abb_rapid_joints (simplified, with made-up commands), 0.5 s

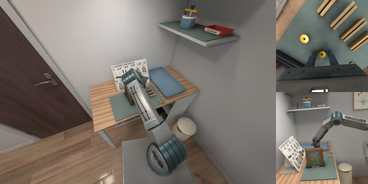R joints -22 66 -35 83 -134 -46 -4, 648 6 25, 0 0 -100, -43 -90 0, 40. Torso joints 601. Camera 2 139 811, 66 -9 -74, -14 -99 0
MoveAbsJ [-22.1,66.5,-34.6,82.9,-133.6,-45.6,-4.3], v10, fine, tool0;
g_MoveTo 40.1;
Set_torso [601.1];

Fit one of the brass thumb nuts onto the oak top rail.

MoveAbsJ [-22.2,66.4,-34.6,82.8,-133.7,-45.7,-4.2], v10, fine, tool0;
g_MoveTo 0.1;
